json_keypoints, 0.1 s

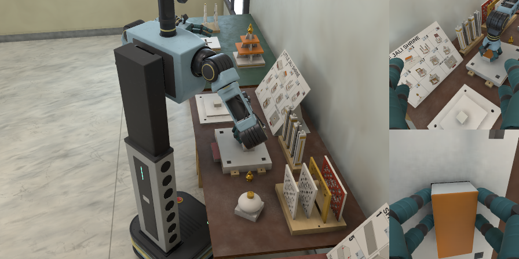R 303 -215 36, 15 -11 -98, 76 -62 18, 45, tips 19 -30 130, 19 31 131, -19 31 131, -19 -31 131. L 387 155 387, 18 -90 -40, -96 -7 -27, 112, tips 19 66 131, 19 -66 131, -19 -66 131, -19 66 131. Base. Camera -849 -1068 1198, 54 57 -62, 71 -71 -3
{"right": {"points": [285.9, -202.4, 154.4, 278.7, -194.9, 30.5, 328.1, -235.4, 42.2], "thumb": [18.6, -30.4, 130.5], "index": [18.6, 30.8, 130.7], "middle": [-18.6, 30.5, 130.7], "ring": [-18.6, -30.7, 131.0]}, "left": {"points": [365.2, 262.7, 434.9, 323.7, 149.7, 369.7, 450.2, 159.6, 405.0], "thumb": [18.6, 66.1, 131.0], "index": [18.6, -66.2, 131.0], "middle": [-18.6, -66.2, 131.0], "ring": [-18.6, 66.2, 131.0]}, "base": [0.0, 0.0, 0.000]}

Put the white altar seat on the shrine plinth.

{"right": {"points": [286.5, -202.0, 148.1, 285.1, -199.3, 25.6, 323.0, -230.2, 34.6], "thumb": [18.7, -15.1, 127.3], "index": [18.6, 5.8, 123.7], "middle": [-18.6, 6.6, 123.8], "ring": [-18.6, -6.6, 124.0]}, "left": {"points": [365.0, 262.6, 435.1, 323.4, 149.8, 369.8, 449.9, 159.6, 405.0]}, "base": [0.1, 0.0, 0.000]}
